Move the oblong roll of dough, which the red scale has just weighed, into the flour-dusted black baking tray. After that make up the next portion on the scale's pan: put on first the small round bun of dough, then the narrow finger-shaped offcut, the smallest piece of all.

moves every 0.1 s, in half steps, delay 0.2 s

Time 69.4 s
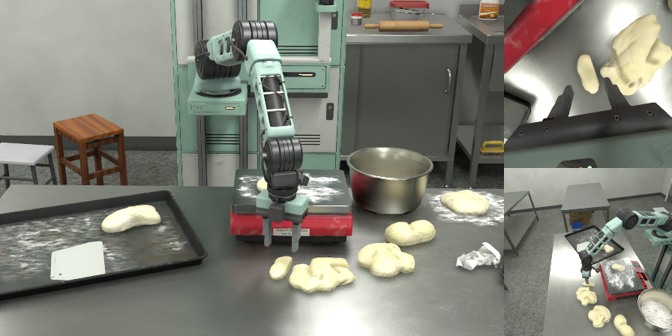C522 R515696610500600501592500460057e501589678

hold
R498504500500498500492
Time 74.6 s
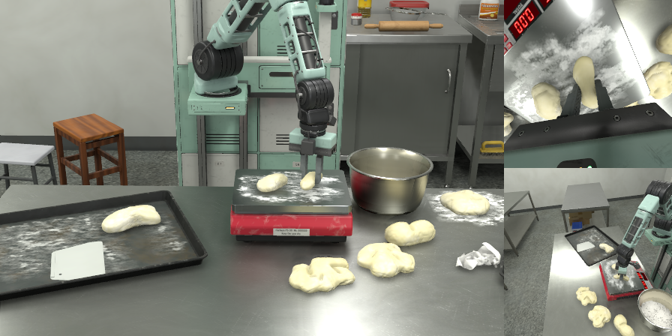C522 R537679664499600500591501459026e514552711

hold
hold
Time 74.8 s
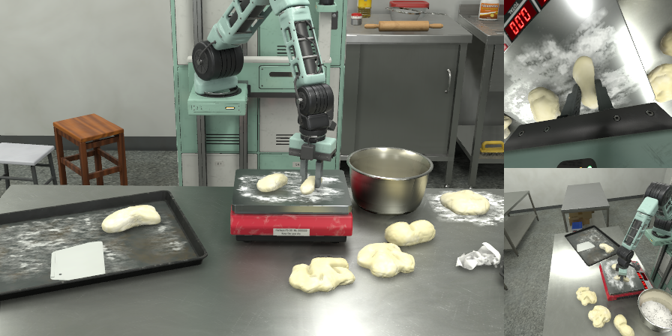C522 R537681665499600500591501459026e514554709

R500500502500500500524
hold
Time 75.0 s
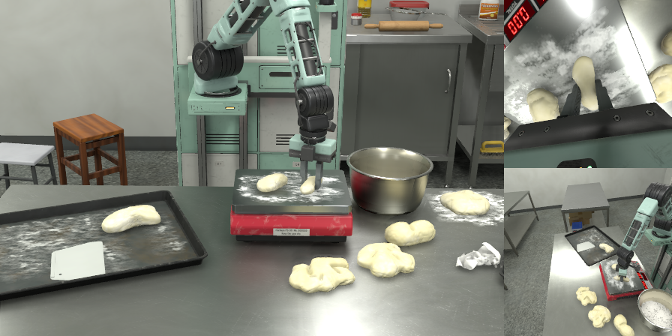C522 R537682665499600500591501459026e515554709

hold
hold
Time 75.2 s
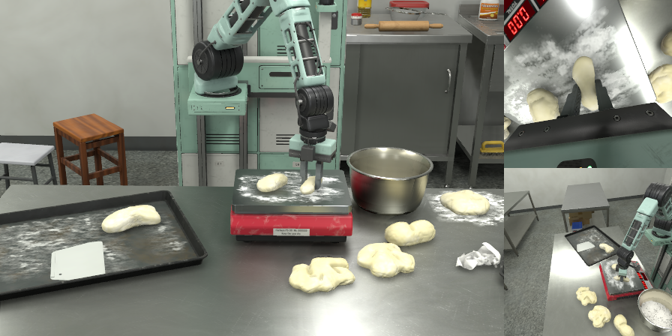C522 R537682665499600500591501459026e515554709

R500496500
R500482500
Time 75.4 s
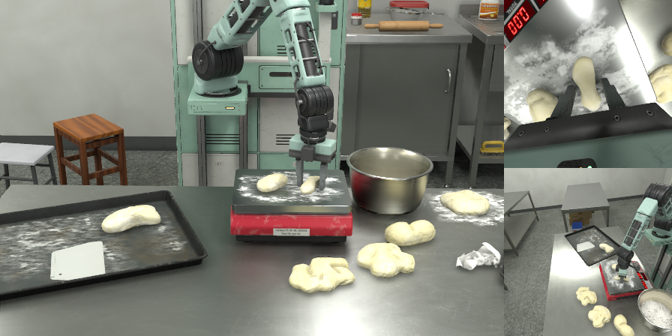C522 R537682665499600500591501459050e515554709

R500466500
R500446502
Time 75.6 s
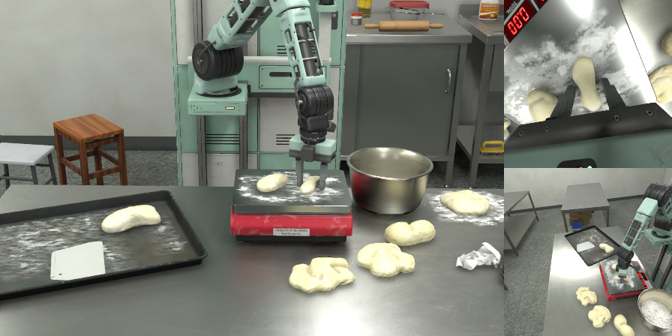C522 R537682665499600500591501459050e515554709

R500428502
R500410502
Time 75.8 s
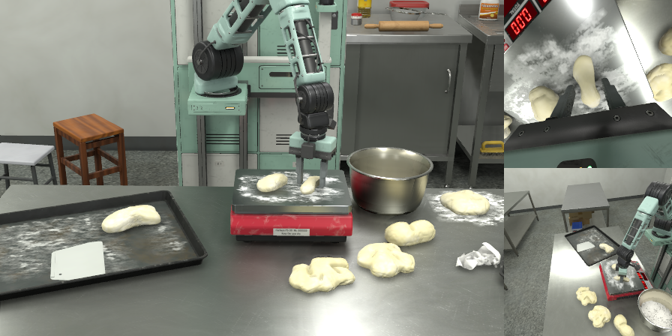C522 R537679664499600500591501459050e514552710

R500402502500500498500
R500408502
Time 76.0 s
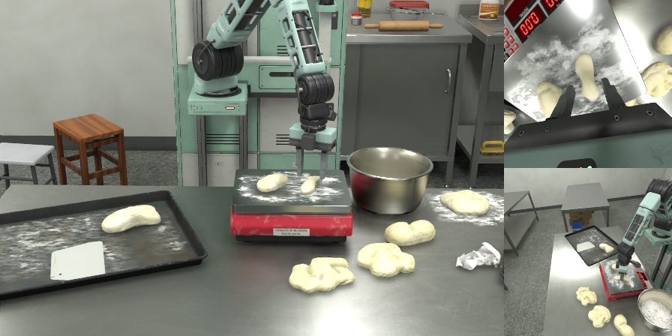C522 R537672664499600500591500460050e512549714

R500424502
R500446502
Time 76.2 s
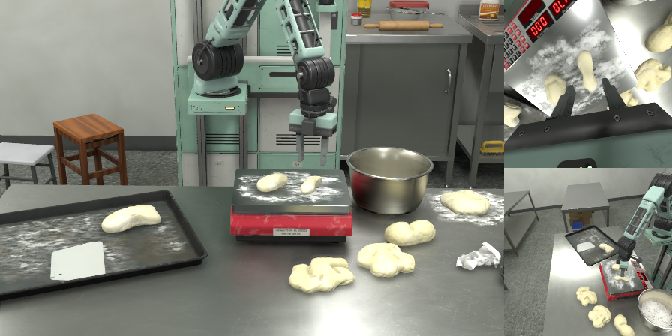C522 R537662664500600500591500460050e508544719

R500464502
R500482502
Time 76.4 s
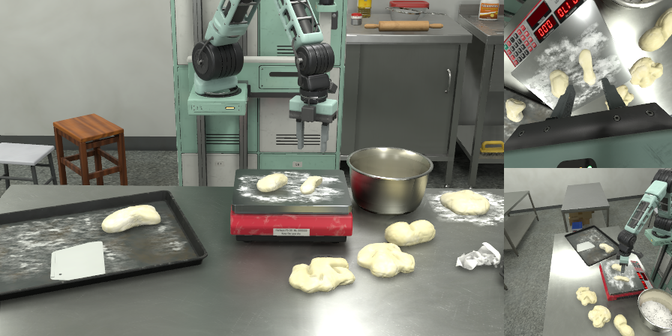C522 R537653664500600500591499460050e505540723

hold
hold
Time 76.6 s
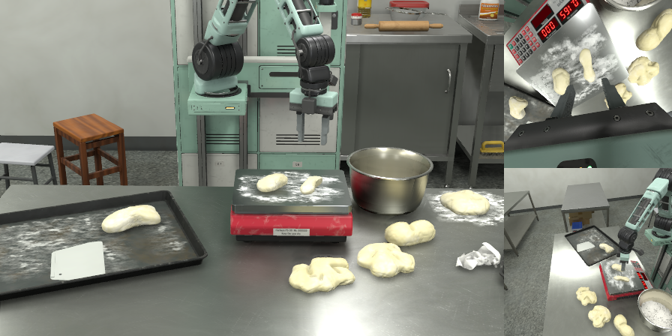C522 R537650664500600500591499460050e504539724

hold
hold
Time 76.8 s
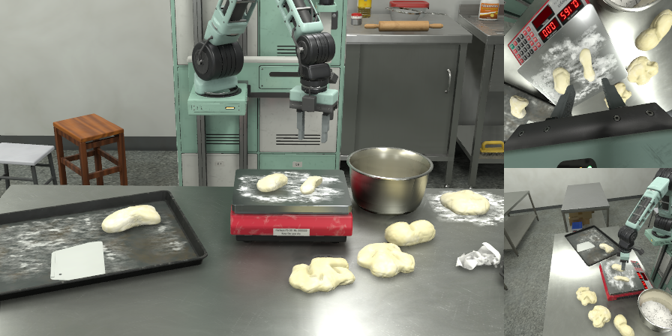C522 R537649664500600500591500460050e504539724

hold
hold
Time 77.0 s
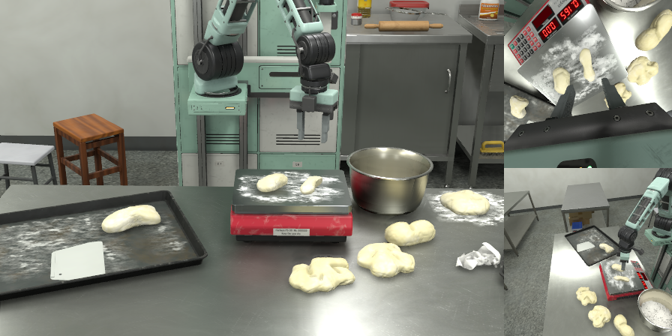C522 R537649664500600500591500460050e504539724

hold
hold
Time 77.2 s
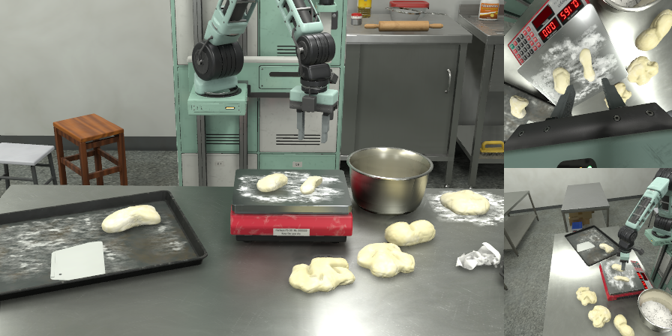C522 R537649664500600500591500460050e504539724

hold
hold
